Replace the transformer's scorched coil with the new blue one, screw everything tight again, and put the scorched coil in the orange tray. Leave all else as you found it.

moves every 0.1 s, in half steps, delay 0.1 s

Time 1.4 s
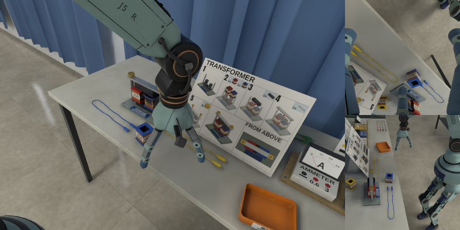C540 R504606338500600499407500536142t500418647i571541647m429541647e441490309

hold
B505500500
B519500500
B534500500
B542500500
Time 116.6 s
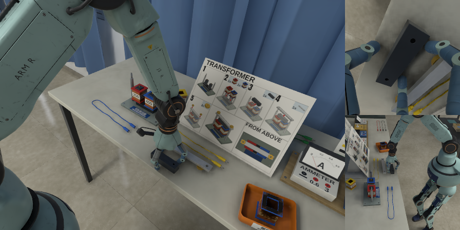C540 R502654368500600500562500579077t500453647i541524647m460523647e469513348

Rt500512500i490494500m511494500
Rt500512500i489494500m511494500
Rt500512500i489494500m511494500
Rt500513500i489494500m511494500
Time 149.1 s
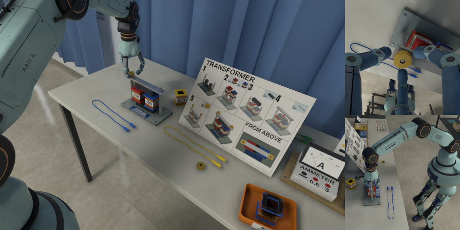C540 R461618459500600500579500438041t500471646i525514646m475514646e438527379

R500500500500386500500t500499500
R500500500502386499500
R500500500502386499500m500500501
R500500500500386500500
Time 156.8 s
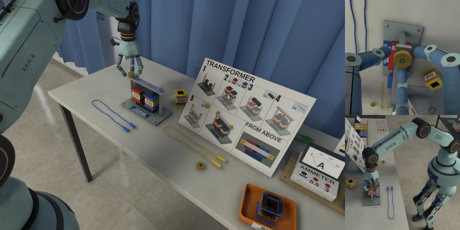C540 R461618459500600500581500559042t500471646i525515646m475514646e438528379

R500500500500386500500
R500500500499386498500
R500500500500386500500
R500500500500386500500
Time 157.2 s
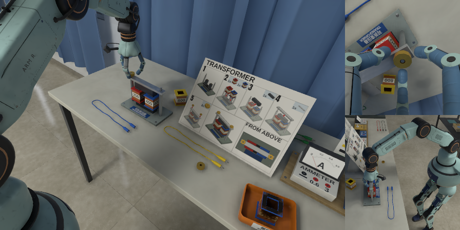C540 R461619459500600500498500600042t500471646i525515646m475515646e438527379

R500500500500386500500
R500500500501386497500
R500500500501386497500
R500500500500386500500
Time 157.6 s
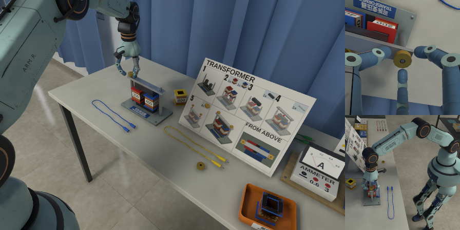C540 R461619459500600500430500572042t500471646i525515646m475515646e438527379

R500500500500386500500
R500500500500386500500
R500498500501386497500
R500500500502384499500
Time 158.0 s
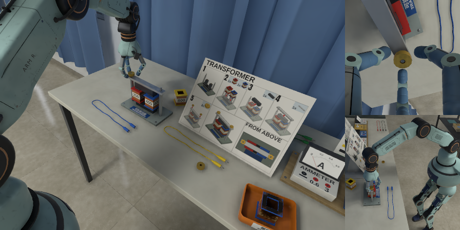C540 R461619459500600500400500494042t500471646i525515646m475515646e438528379

R500500500500388500500
R500500500500406500500
R498500501500430500500
R500500500500460500500
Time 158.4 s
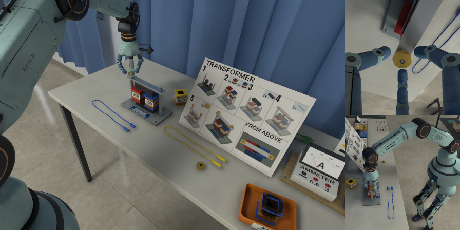C540 R461619459500600500435500424042t500471646i525515646m475515646e438528379

hold
hold
hold
R500500500502504499500t500511500i490494500m510494500
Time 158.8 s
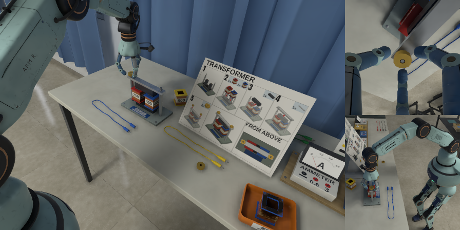C540 R461619459500600500449500414042t500471646i525515646m475515646e438528379

R500500500502508499500
R500500500500516500500t500501499i497498499m503498499
R500500500498524501500t500506498i491495496m509495496
R500500500500548500500t500512495i484491492m516491492
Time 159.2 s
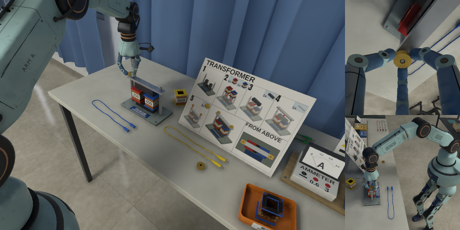C540 R461619459500600500442500419028t500477646i519511646m481511646e438528379

R500500500500576500500t500516493i480489489m520488489
R500498500500596500500
R500500500498606501500
R500498500498612501500
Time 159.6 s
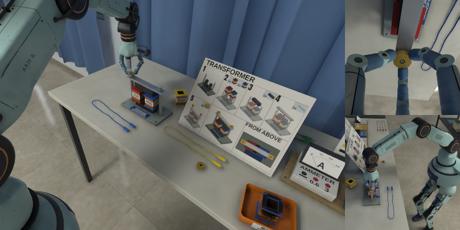C540 R461619459500600500410500456023t500480645i517509646m483511646e438527379

R500498500500614500500
R500500500500612500500
R500498500501612502500
R500498500501614502500
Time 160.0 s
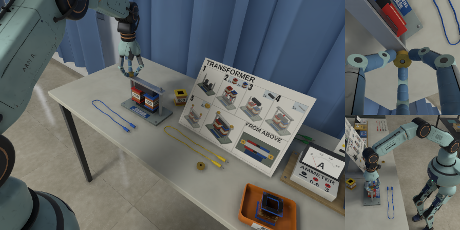C540 R461619459500600500412500548023t500480645i517509646m483511646e438527379

R500498500500612500500
R500498500498612501500
R500500500499614503500
R500500500501614502500
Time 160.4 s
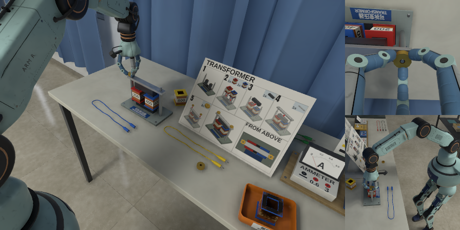C540 R461619459500600500468500595023t500480645i517509646m483511646e438528379

R500498500500614500500t500514494i481491490m517488490
R500498500500612500500
R500500500500612500500
R500500500501614502500
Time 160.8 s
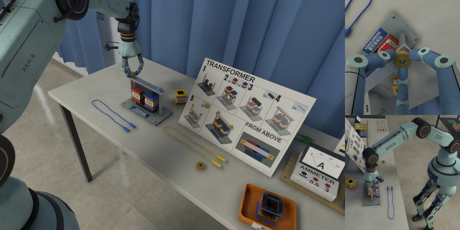C540 R461619459500600500550500587023t500480646i517509646m483510646e438527379

R500498500501612502500
R500498500498612501500
R500500500498612501500
R500500500500614500500
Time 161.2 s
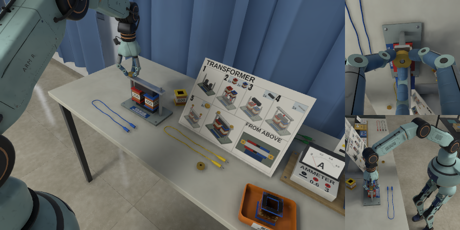C540 R461619459500600500598500520023t500480646i517510646m483510646e438528379

R499500498500614500500
R499500498500614500500
R500498500500614500500
R500498500500614500500
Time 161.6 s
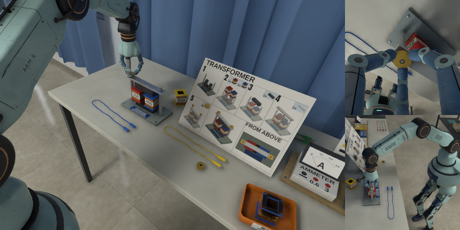C540 R461619459500600500579500439023t500480646i517510646m483510646e438528379

R500500500500610500500
R500500500500594500500
R500498500500572500500
R498498501500540500500
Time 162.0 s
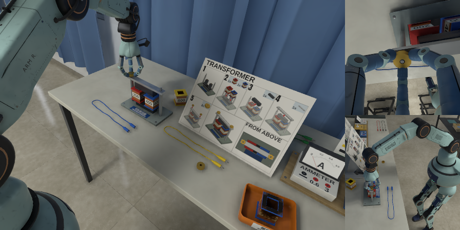C540 R461619459500600500512500401023t500480646i517510646m483510646e438528379

hold
hold
hold
R500500500500494500500t500507497i490495495m510494495
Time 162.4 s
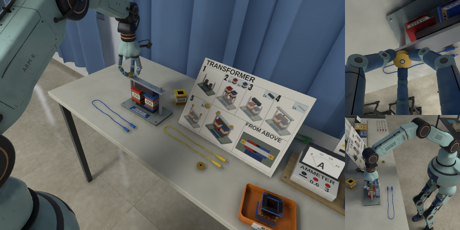C540 R461619459500600500494500400023t500480646i517510646m483510646e438528379

R500500500500482500500t500499500i499500500m501500500
R500498500500452500500t500498500i502501500m498501500
R500500500500424500500t500496500i504501500m497502500
R500500500500404500500t500493500i507503500m494504500
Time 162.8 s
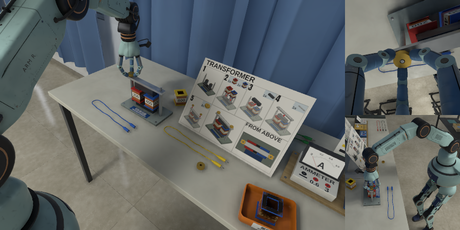C540 R461619459500600500520500402028t500478646i518511646m481511646e438528379

R500500500500392500500t500493500i508504500m493504500
R500500500502386499500i505503500m495503500
R500500500502386499500
R500500500500386500500t500500501
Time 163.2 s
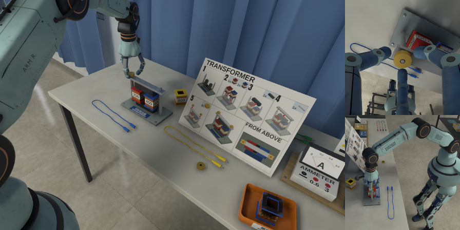C540 R461619459500600500579500438042t500471646i525515646m475514646e438528379

R500500500500386500500t500500501
R500500500500386500500i500500501
R500500500500386500500
R500500500502386499500
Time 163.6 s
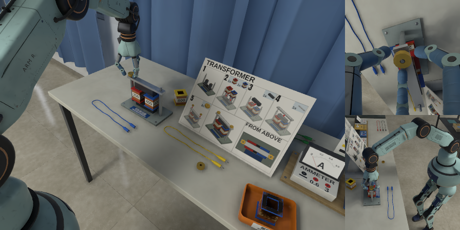C540 R461619459500600500598500519043t500471647i526515646m474515646e438528379

R500500500502386499500
R500500500499386498500
R500500500499384498500
R500500500500386500500
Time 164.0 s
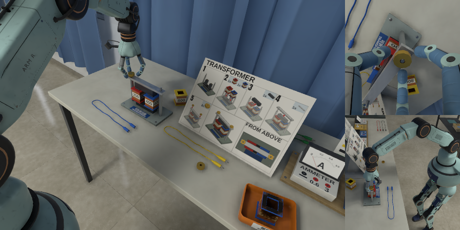C540 R461619459500600500539500592043t500471647i526515647m474515646e438528379

R500500500500388500500
R500500500500386500500
R500500500500386500500
R500500500502384499500
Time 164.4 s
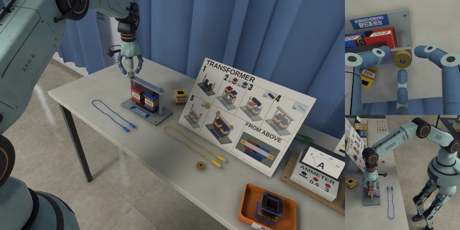C540 R461619459500600500467500594043t500471647i526515647m474515646e438528379

R500500500502384499500
R500500500501386497500
R500500500499388498500
R500500500499386498500
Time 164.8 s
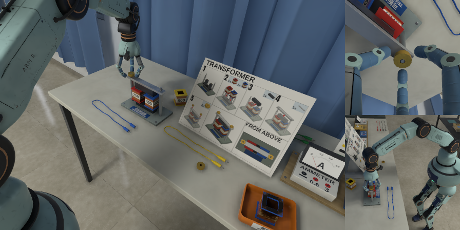C540 R461619459500600500407500536043t500471647i526515647m474515646e438527379

R500500500500386500500
R500500500500386500500
R500500500502388499500
R500500500502406499500
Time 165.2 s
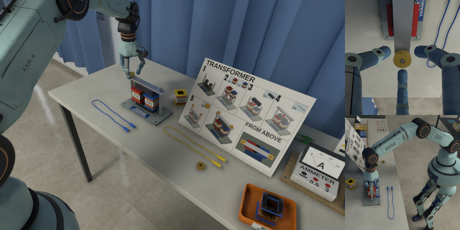C540 R461619459500600500417500444043t500471647i526515647m474515646e438528379

R500500500500430500500
R500500500500460500500
hold
hold
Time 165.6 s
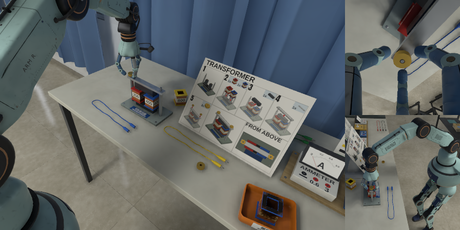C540 R461619459500600500449500414043t500471647i526515647m474515646e438528379

hold
R500500500500504500500t500511500i490494500m509495501
R500500500500508500500
R500500500500516500500t500506499i494497499m509495500
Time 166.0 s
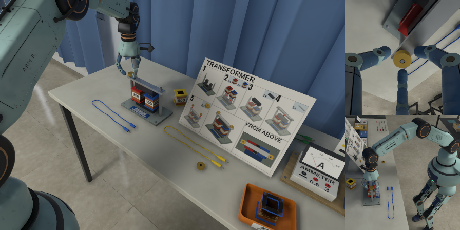C540 R461619459500600500448500414039t500473647i524514647m476514646e438528379

R500500500500524500500i496498499
R500500500500548500500t500507497i491495496m507496496
R500500500500576500500t500514495i484491492m513491493
R500500500500596500500m513491492
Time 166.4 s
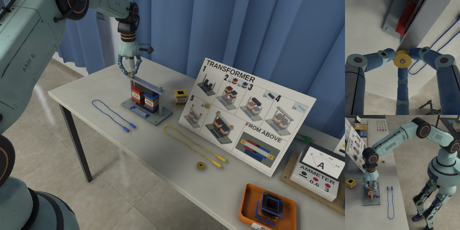C540 R461619459500600500431500428026t500479646i519510647m482511647e438527379

R500498500498608501500t500513494i484492491m514491492
R500498500498614501500t500514494i482490490m516489491
R500498500500614500500t500516493i480489489m517488490
R498498501501612502500t500516492i479488488m518488489
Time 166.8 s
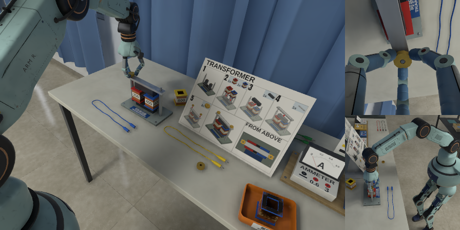C540 R461619459500600500400500508024t500481646i517510646m483511646e438528379

R498498501501612502500
R500498500500614500500i480489488
R500498500500614500500
R500498500501612502500
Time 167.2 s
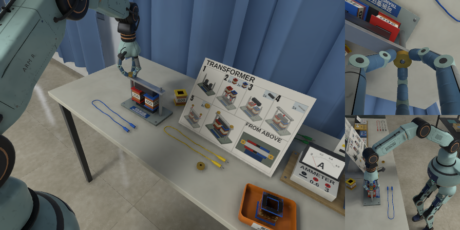C540 R461619459500600500432500573023t500481646i517510646m483510646e438527379

R500498500501614502500
R500498500499614503500
R500498500498614501500
R500498500500612500500
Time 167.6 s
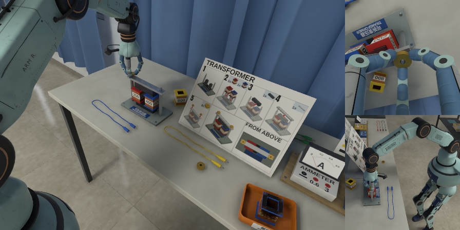C540 R460619459500600500510500599023t500481646i517510646m483510646e438528379

R500498500500612500500
R500498500501614502500
R500498500501612502500
R500498500500612500500
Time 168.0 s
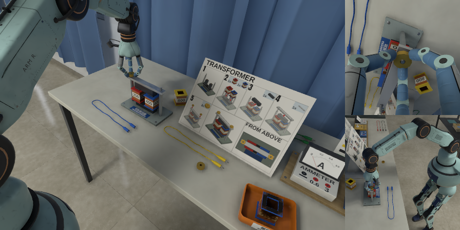C540 R460619459500600500587500549023t500481646i517510646m483510646e438528379

R500498500500614500500
R500498500500614500500
R500498500500614500500m517486489
R500498500500614500500
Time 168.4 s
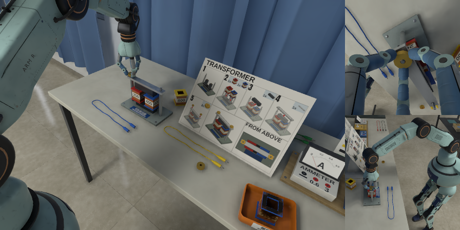C540 R460619459500600500597500477024t500481646i519508646m484513646e438528379

R500498500500612500500i477496489m514480489
R502498499501614502500i475498489m513480489
R502498499501612502500
R498498496498596501500i477503491m511476489
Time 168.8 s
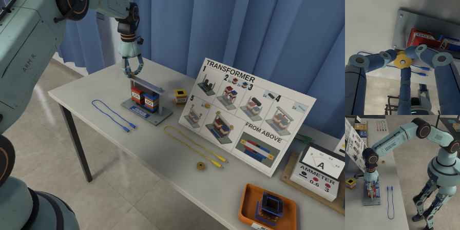C540 R461619459500600500538500408022t500481646i518501645m487516646e438528379

R497498497498574501500i477506491m510473489
R495498498500542500500i477508491m508471488
Rt501516492i479510492
hold
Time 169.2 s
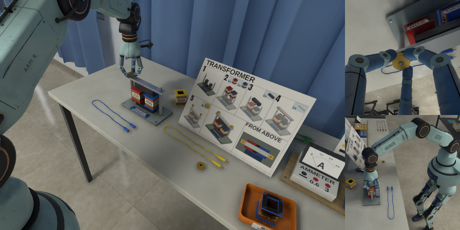C540 R462619458500600500495500400021t500481646i514504645m488518646e439528379

hold
R492498501t500508497i491499497m508488495
R492496501t500499500i499500500m501500500
R494494501t500498500i501501500m501503500
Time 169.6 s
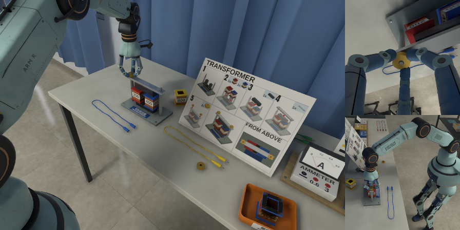C540 R461619459500600500494500400023t500480646i515506645m484515646e438527379

R496488500t500496500i501502500m498503500
R498474496500496500500t500490500i507507499m490503500
R507462486500486500500i509509499m490500500
R530464459500460500500i508507500m491498500
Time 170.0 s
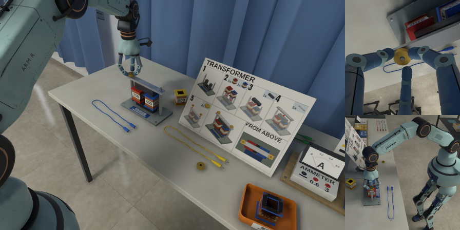C540 R461616459500600500495500400032t500475647i519509646m483519646e438526378

R553472431500434500500i504504501m495497500
R568486411500416500500i501501501
R577498401499406498500
R580506398499402498500
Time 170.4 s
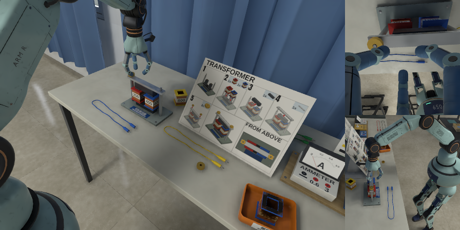C540 R471610445500600501539501408046t500469647i527516646m474516646e442515369

R579512400497402499500
R580518398497400499500
R579522400499400498500
R577526401499400498500m500499500
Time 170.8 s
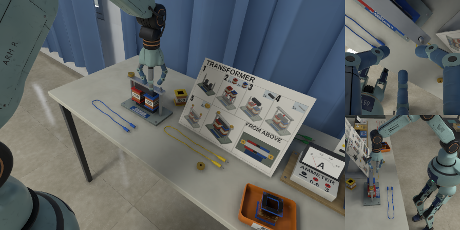C540 R488612423500600500591500458046t500469647i527515647m474516646e448507358

R577528401499402498500
R577532401499400498500
R577534401499400498500
R576538404497400499500
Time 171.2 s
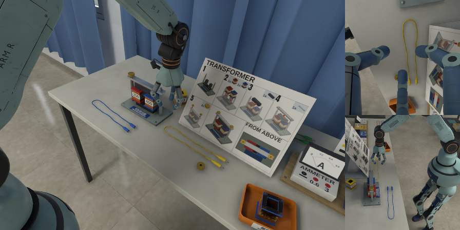C540 R507619399500600501592500539046t500469647i527515647m473515646e458505348

R576542404497402499500
R573548407499420498500
R571554408499440498500
R567562414499468498500
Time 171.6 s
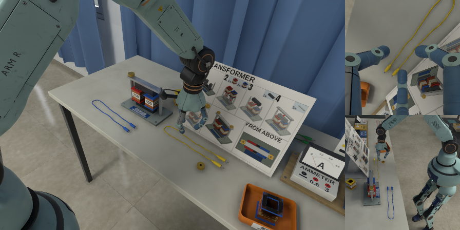C540 R521628380499600500554500584046t500469647i527515647m473515646e466508344

R560568426499488498500
R539566450
R523556473
R509532490
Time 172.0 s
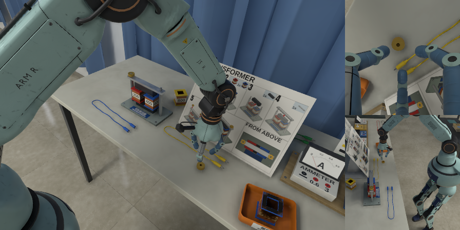C540 R534642364499600500540500592046t500469647i527515647m473515646e478516340

hold
hold
hold
R496522500
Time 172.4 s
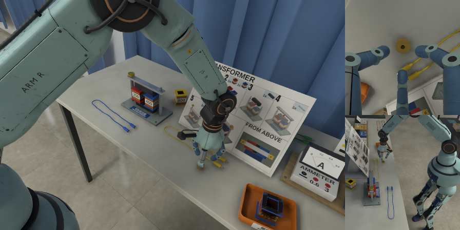C540 R535646363500600500540500592046t500469647i527515647m473515646e480519340

R491542500
R491546500
R498534501
R500520500
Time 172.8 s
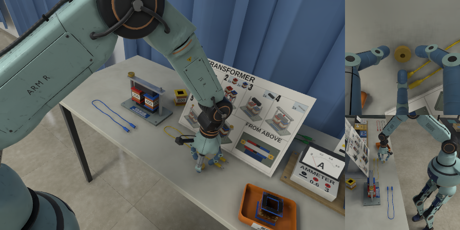C540 R533653363500600500540500592046t500469647i527515647m473515646e482522342

hold
hold
hold
Rt500512500i490494500m510495500
hold
